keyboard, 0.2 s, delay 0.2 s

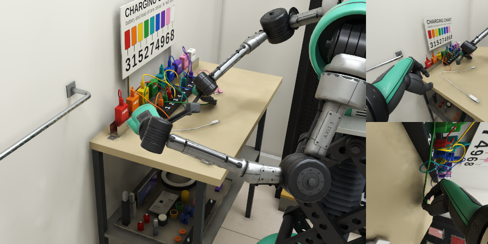R 132 724 1420, 57 69 45, -61 0 79, 0, tips 15 37 124, 16 54 125, 7 45 63, -10 42 56, -22 42 51. L -46 582 975, 19 78 59, 54 42 -73, 8, tips 15 -31 125, 15 -64 125, 6 -44 74, -10 -40 66, -21 -39 60. Base. Camera 744, 2 50 87, 100 -4 0

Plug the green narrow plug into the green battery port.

R> f5 w3 e1
